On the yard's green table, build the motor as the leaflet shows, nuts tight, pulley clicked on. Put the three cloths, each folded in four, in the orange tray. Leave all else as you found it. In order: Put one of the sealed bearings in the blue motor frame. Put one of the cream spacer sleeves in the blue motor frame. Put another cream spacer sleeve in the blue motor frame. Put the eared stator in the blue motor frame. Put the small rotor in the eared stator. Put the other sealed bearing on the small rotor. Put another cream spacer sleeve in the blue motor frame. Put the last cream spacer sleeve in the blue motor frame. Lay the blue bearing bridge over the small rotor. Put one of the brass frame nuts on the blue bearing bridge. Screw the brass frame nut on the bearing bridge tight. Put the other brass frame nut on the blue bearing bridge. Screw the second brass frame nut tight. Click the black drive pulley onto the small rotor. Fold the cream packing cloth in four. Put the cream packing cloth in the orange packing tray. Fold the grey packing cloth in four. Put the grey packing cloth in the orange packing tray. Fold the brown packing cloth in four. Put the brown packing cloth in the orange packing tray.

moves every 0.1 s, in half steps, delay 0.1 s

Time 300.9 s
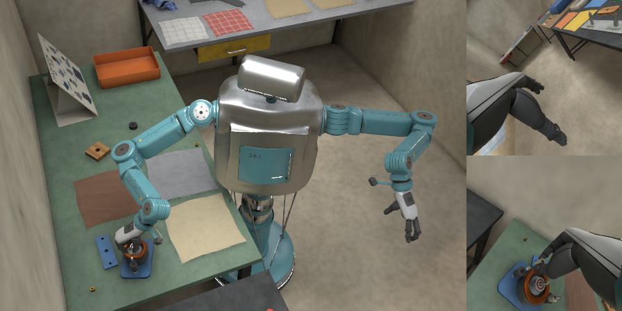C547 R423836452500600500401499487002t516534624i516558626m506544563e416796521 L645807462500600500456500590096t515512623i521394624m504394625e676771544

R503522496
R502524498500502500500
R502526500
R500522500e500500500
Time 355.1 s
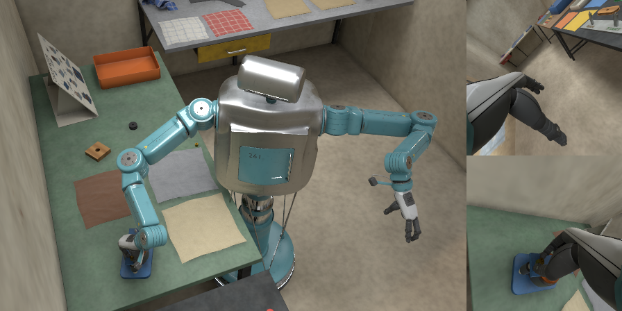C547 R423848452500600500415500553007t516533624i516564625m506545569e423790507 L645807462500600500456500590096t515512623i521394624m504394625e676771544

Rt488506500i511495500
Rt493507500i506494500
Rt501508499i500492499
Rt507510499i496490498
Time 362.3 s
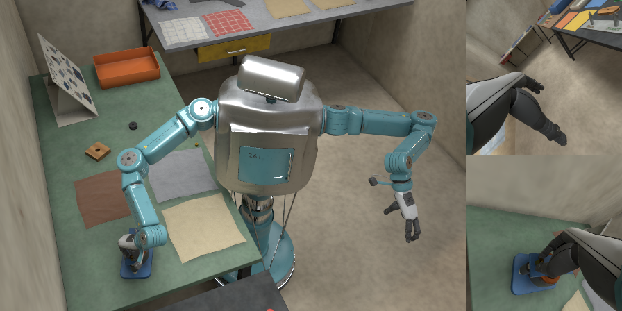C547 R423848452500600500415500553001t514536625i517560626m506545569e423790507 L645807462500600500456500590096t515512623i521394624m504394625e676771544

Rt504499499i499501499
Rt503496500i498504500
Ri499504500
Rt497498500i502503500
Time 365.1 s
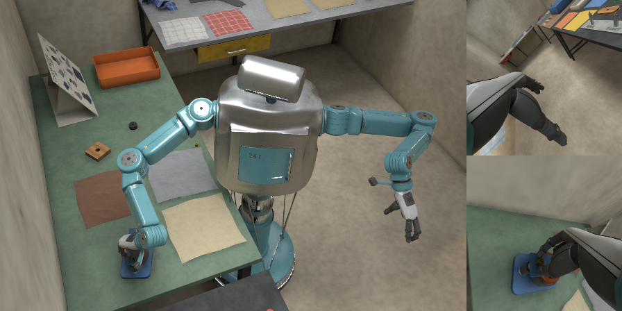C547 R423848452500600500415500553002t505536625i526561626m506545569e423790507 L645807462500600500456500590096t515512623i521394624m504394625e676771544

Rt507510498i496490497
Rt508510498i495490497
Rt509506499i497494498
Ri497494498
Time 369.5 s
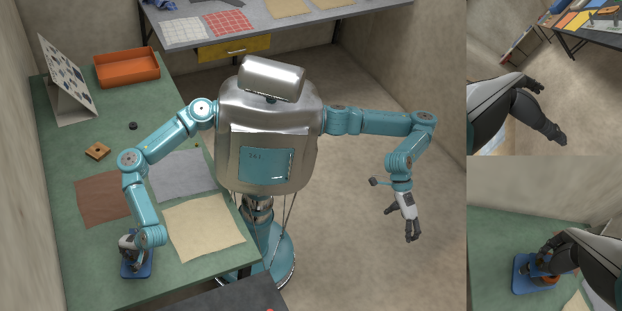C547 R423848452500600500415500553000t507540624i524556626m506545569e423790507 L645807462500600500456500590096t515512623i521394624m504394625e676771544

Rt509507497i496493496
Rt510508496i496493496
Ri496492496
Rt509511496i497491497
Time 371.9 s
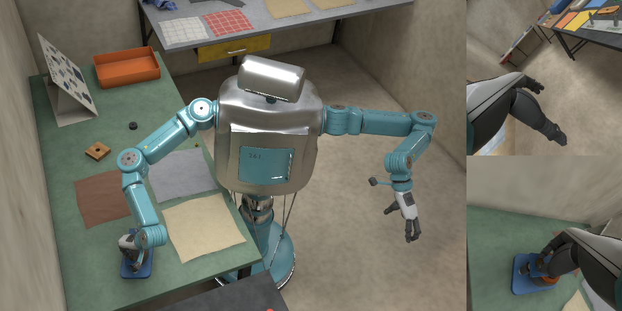C547 R423848452500600500415500553000t511537624i519559626m506545569e423790507 L645807462500600500456500590096t515512623i521394624m504394625e676771544

Ri499490497
Rt504500499i499501500
Rt503497499i500504500
Rt501496500i499505500
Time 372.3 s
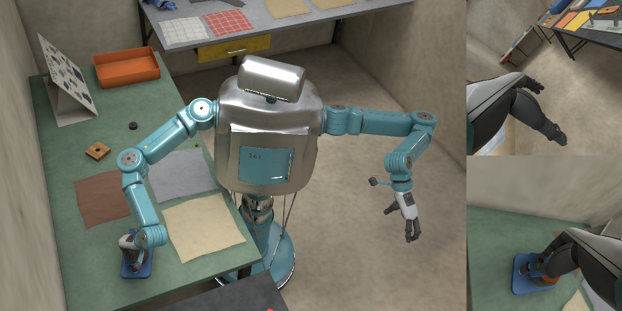C547 R423848452500600500415500553004t517535624i515561626m506545569e423790507 L645807462500600500456500590096t515512623i521394624m504394625e676771544

Rt497497500i503503500
Rt491500500i508500500
Rt487504500i511496500
Rt489506500i510495500
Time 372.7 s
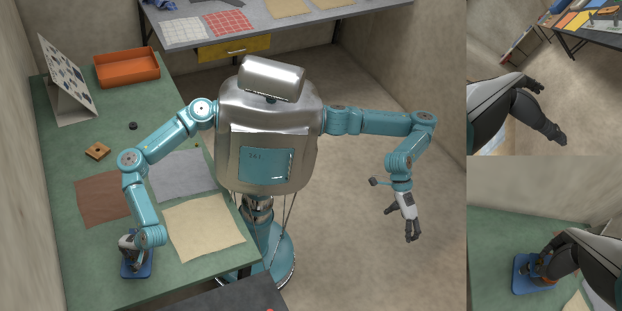C547 R423848452500600500415500553007t512533624i521564626m506545569e423790507 L645807462500600500456500590096t515512623i521394624m504394625e676771544

Rt496508499i504493499
Rt504510499i498491498
Rt508511498i494489497
Rt509506499i495493498
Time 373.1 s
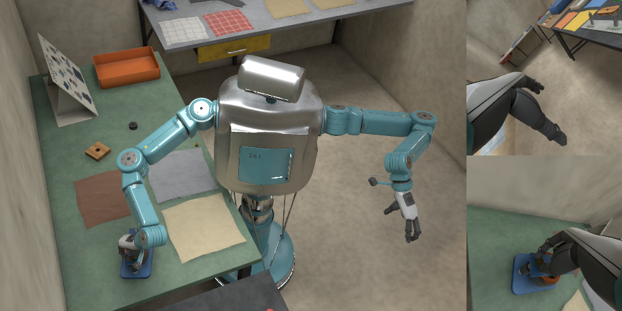C547 R423848452500600500415500553000t506541624i525555625m506545569e423790507 L645807462500600500456500590096t515512623i521394624m504394625e676771544

hold
Rt509506499i497494498
Rt509507498i497494497
R500502500t509508497i496493497
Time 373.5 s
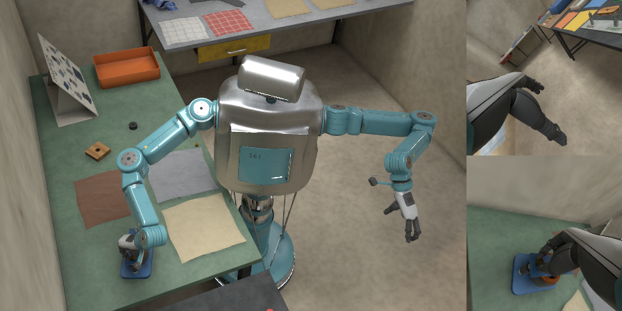C547 R423848452500600500415500553000t508539624i523557626m506545569e423790507 L645807462500600500456500590096t515512623i521394624m504394625e676771544

Rt510508497i496492497
Rt510509497
Ri497491497
Rt508512496i499490497
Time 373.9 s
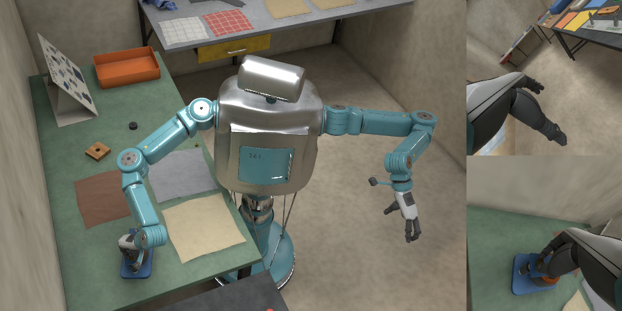C547 R423848452500600500415500553001t512536624i518559626m506545569e423790507 L645807462500600500456500590096t515512623i521394624m504394625e676771544

Rt504501500i498501500
Rt503498499i499503500
Rt503496499i499505499
Rt500497499i501503499
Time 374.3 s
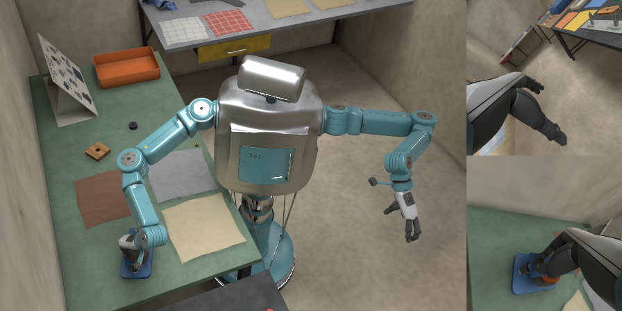C547 R423848452500600500415500553004t516534624i515562626m506545569e423790507 L645807462500600500456500590096t515512623i521394624m504394625e676771544

Rt493499500i506502500
Rt488503500i510498500
Rt487506500i511495500
Rt493507500i506493500
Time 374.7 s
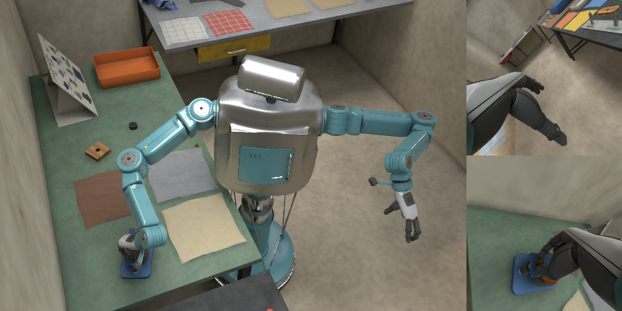C547 R423848452500600500415500553005t508534624i523563625m506545569e423790507 L645807462500600500456500590096t515512623i521394624m504394625e676771544

Rt501508499i500492499
Rt507510499i495490498
Rt509510498i495490497
Rt509506499i497494498
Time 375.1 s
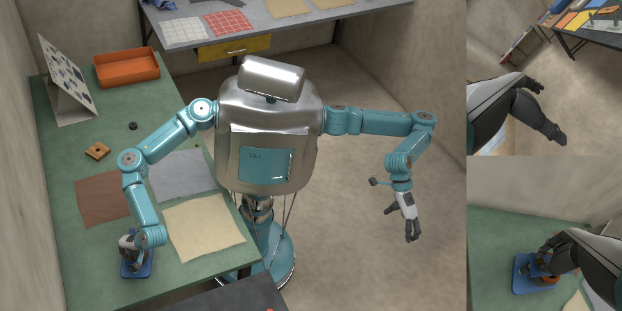C547 R423848452500600500415500553000t506541624i525555625m506545569e423790507 L645807462500600500456500590096t515512623i521394624m504394625e676771544

Ri497494498
Rt510506498
Ri496494497
Rt510508497
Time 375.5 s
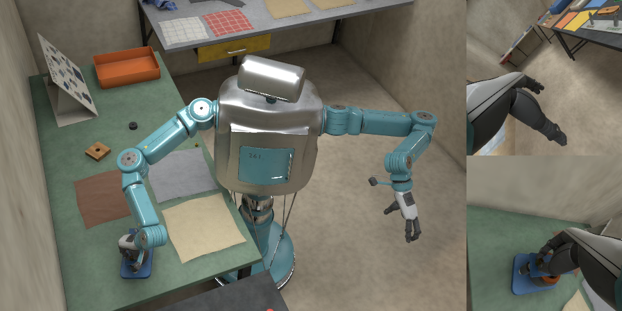C547 R423848452500600500415500553000t508539624i523557626m506545569e423790507 L645807462500600500456500590096t515512623i521394624m504394625e676771544

Ri496492497
Rt509510497
Ri497491496
Rt508511496i499490496
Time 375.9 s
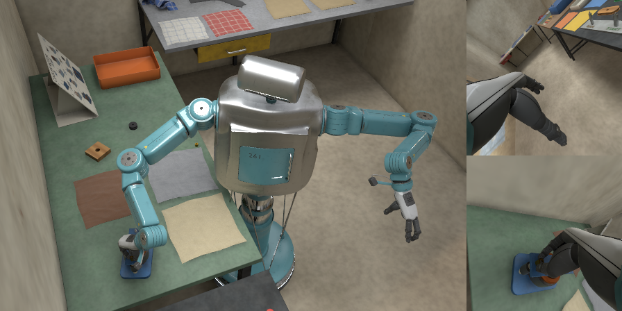C547 R423848452500600500415500553000t512537624i518559626m506545569e423790507 L645807462500600500456500590096t515512623i521394624m504394625e676771544

Rt504498499i498502499
Rt502496499i499505500
Ri500505500
Rt495498500i504502500
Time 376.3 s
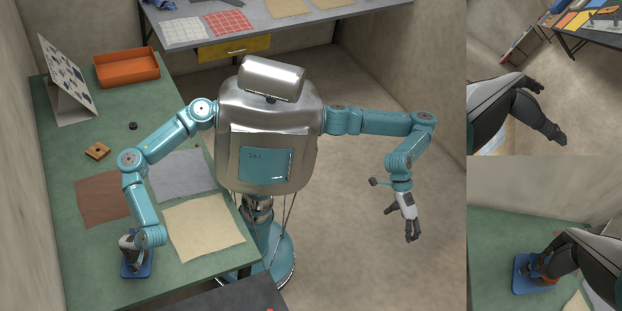C547 R423848452500600500415500553005t516534624i516563625m506545569e423790507 L645807462500600500456500590096t515512623i521394624m504394625e676771544

Rt491502500i509499500
Rt489505500i511495500
Rt492507500i508494500
Rt499507500i502493500
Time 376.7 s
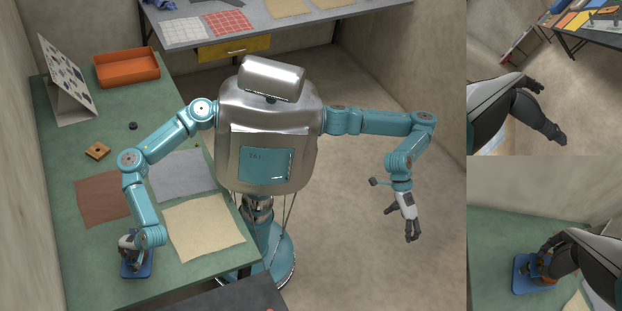C547 R423848452500600500415500553001t505536624i527560625m506545569e423790507 L645807462500600500456500590096t515512623i521394624m504394625e676771544

Rt505509499i496491498
Rt508510498i494489497
Rt509506499i496494498
hold
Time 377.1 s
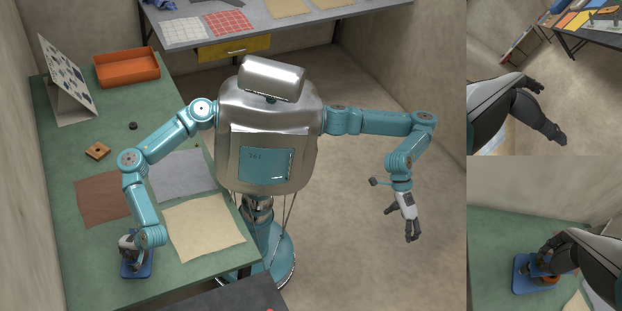C547 R423848452500600500415500553000t506540624i524556625m506545569e423790507 L645807462500600500456500590096t515512623i521394624m504394625e676771544

hold
Ri498494498
Rt508507498
Ri497494497
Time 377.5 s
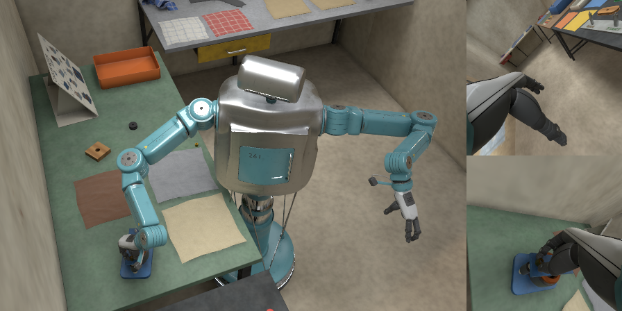C547 R423848452500600500415500553000t508539624i524557626m506545569e423790507 L645807462500600500456500590096t515512623i521394624m504394625e676771544

hold
hold
hold
Rt504509497i499492497
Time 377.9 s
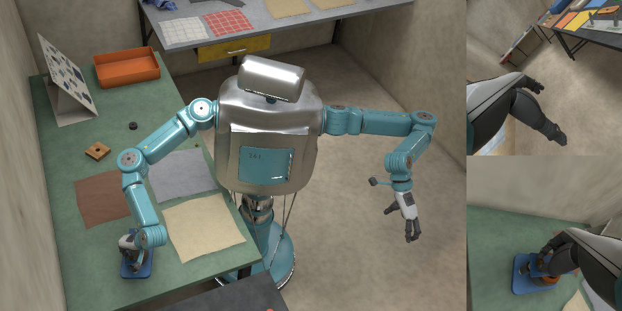C547 R423848452500600500415500553000t509538624i522558625m506545569e423790507 L645807462500600500456500590096t515512623i521394624m504394625e676771544

Rt501504499i501497499
Rt498498500i503503500
Rt498497500i503504500
Rt501496500i500504500
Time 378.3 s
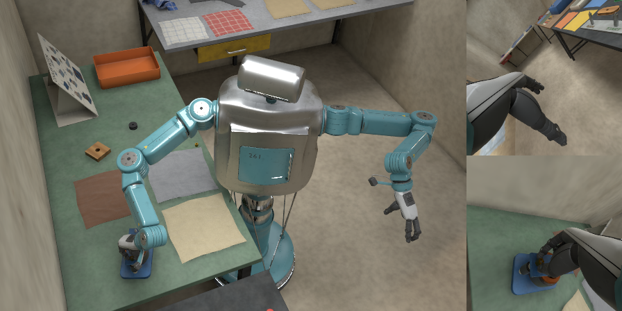C547 R423848452500600500415500553001t507536624i524560625m506545569e423790507 L645807462500600500456500590096t515512623i521394624m504394625e676771544

Rt504496499i496504500
Rt507497500i493503500
Rt506498500i493502500
Rt500500501i500499500m500500501
